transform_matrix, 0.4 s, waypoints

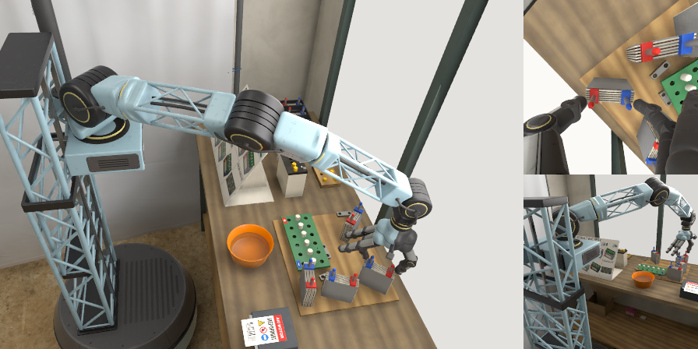R 854 -424 140, 0 1 -100, -78 63 1, 81, tips 0 -54 176, 30 123 158, 0 51 178, -30 124 158. Base. Camera 257 -1061 1168, 20 70 -68, 98 -21 8
matrix: -0.632 -0.775 -0.001 0.854 -0.775 0.632 0.007 -0.424 -0.005 0.005 -1.000 0.140; gripper: 0.081; thumb: 0.000 -0.054 0.176; index: 0.030 0.123 0.158; middle: 0.000 0.051 0.178; ring: -0.030 0.124 0.158
base: 0.000 0.000 0.000

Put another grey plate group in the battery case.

matrix: -0.632 -0.775 -0.001 0.853 -0.775 0.632 0.006 -0.424 -0.005 0.005 -1.000 0.140; gripper: 0.055; thumb: 0.000 -0.048 0.176; index: 0.030 0.124 0.157; middle: 0.000 0.043 0.178; ring: -0.030 0.125 0.157
